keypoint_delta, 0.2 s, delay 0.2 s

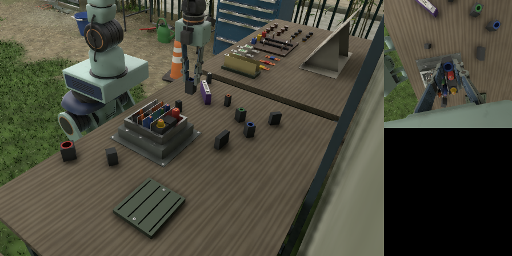R 20 459 894, 2 100 0, 88 -1 -48, 29. Base. Camera 660, 3 60 80, 100 -5 0

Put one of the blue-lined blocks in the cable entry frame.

R436507464522499487470501512
